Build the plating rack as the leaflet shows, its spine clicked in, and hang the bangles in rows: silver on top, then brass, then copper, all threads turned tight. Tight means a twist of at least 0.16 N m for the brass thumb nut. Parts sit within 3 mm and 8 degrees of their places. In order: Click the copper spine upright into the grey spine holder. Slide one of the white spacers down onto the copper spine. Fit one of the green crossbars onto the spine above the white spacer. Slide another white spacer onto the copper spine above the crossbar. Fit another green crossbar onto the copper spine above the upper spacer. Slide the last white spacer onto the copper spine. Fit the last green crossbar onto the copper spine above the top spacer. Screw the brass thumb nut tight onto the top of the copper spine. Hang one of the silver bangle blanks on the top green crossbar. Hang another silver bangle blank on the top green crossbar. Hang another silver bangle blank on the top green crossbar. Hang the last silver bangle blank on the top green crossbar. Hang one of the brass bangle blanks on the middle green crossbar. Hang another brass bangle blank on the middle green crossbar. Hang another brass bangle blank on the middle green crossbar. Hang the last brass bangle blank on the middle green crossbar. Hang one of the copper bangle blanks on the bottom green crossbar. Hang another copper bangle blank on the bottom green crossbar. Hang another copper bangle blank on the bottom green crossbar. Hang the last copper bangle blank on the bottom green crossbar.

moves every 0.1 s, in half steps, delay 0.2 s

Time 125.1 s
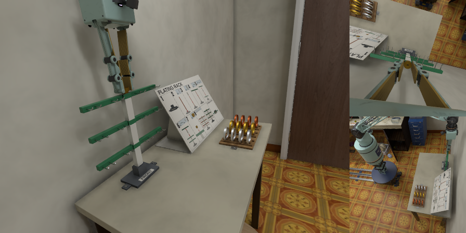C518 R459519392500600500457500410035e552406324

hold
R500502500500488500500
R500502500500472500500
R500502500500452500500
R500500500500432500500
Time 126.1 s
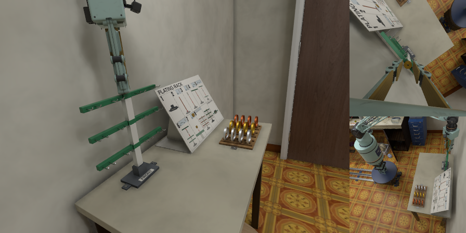C518 R459519392500600500536500407039e552406324

R500500500501418498500
R500500500501418498500
R500500500500420500500
R502500501500420500500
R500498500500418500500
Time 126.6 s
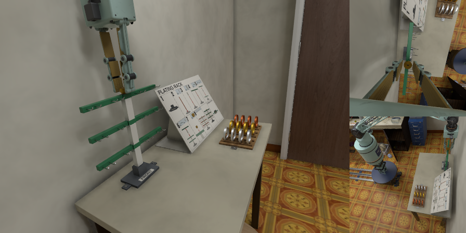C518 R459519392500600500591500458039e552407324

R498500499500418500500
R500500500500418500500
R500500500500418500500
R500500500500418500500
R500500500500418500500
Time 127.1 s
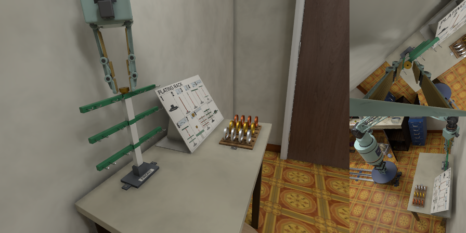C518 R459519392500600500594500533039e552406324

R500500500500418500500
R500500500500418500500
R500500500500420500500
R500500500500420500500
R500500500500418500500
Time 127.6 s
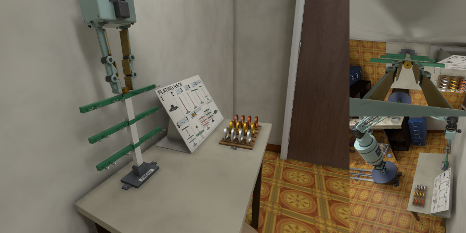C518 R459519392500600500538500593039e552406324

R500500500500418500500
R500500500500418500500
R500500500500418500500
R500500500500418500500
R499500502500418500500
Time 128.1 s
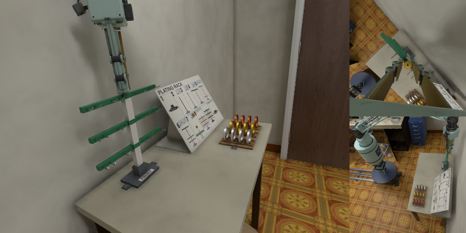C518 R459519392500600500469500595039e552407324

R500500500502418501500
R500500500502418501500
R500498500500420500500
R500500500500420500500
R500502500500418500500
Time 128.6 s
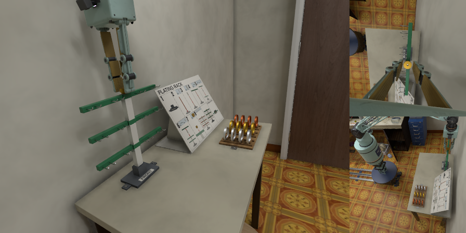C518 R459519392500600500408500540039e552406324

R500498500500418500500
R500500500500418500500
R500502500500418500500
R500500500500418500500
R500500500500426500500
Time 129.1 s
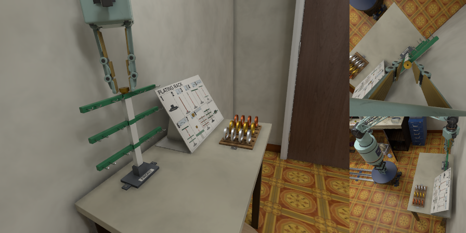C518 R459519392500600500406500465039e552407324

R500500500500444500500
R500498500500464500500
R500500500500482500500
hold
hold
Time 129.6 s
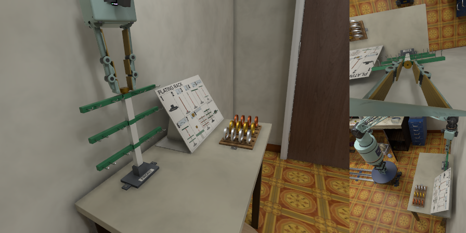C518 R459519392500600500427500432039e552407324

R500500500500502500461
hold
hold
hold
hold
